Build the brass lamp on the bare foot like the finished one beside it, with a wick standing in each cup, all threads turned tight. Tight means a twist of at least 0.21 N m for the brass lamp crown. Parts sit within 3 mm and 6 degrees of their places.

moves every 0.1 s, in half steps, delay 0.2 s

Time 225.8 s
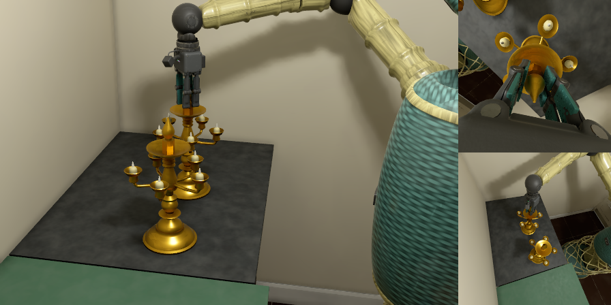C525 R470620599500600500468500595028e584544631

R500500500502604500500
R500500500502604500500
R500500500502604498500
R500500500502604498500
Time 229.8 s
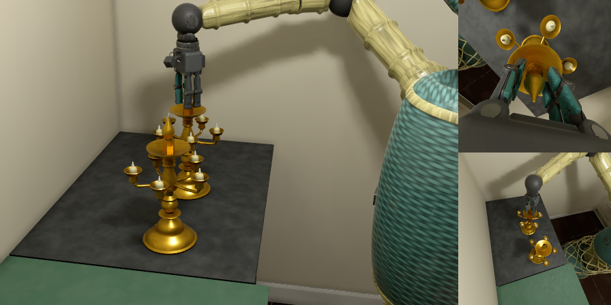C525 R470620599500600500429500570041e583551635

R500500500500396500500
R500500500500398500500
R500500498498396500500
R500500498498396500500
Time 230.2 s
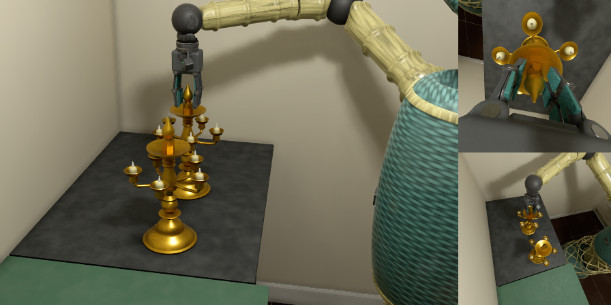C525 R470620599500600500400500499041e583557638

R500500500500408500500
R500500498500424502500
R500500498500454500500
R502498498500484500500
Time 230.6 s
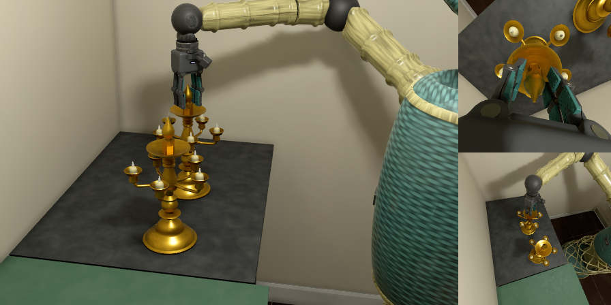C525 R470620599500600500426500433041e582562640

hold
R500500498500500500478
hold
hold
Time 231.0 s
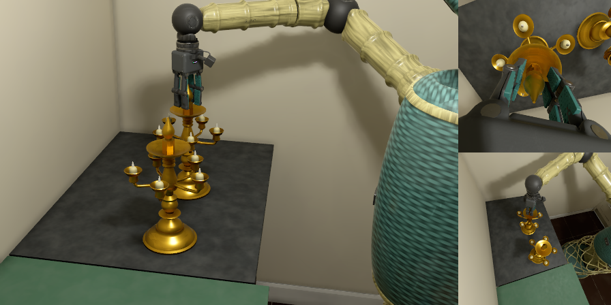C525 R470620599500600500436500423041e582562640

hold
R500498498500502500500
R500498498500524500500
R500500498500552500500
